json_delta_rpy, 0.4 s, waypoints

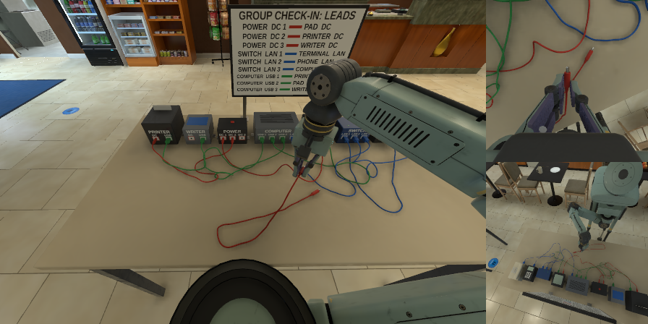R 566 -169 923, 2 -2 -100, -55 -84 0, 10. Base. Head 0 46. Camera 236 0 1296, 70 0 -72, 0 -100 0

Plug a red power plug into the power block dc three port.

{"arm": {"position": {"x": 96.3, "y": 119.5, "z": -3.9}, "rotation": {"roll": 0.1, "pitch": -0.5, "yaw": 24.2}, "grip": 0.00}, "base": {"forward": 0.0, "left": -0.2, "turn_left": 0.0}, "head": {"pan": 0.1, "tilt": 0.0}}
